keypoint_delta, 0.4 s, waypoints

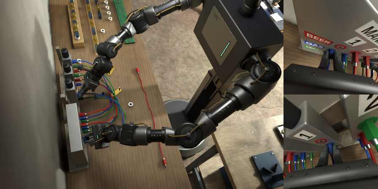R -211 1112 611, -55 72 -42, -24 34 91, 16. L -149 1113 363, -69 72 10, -23 -34 91, 16. Base. Camera 2125, 9 87 49, 99 -10 0

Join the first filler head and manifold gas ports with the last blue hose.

R503497501504497490498505511 L506497501498495513504505486 B500500500
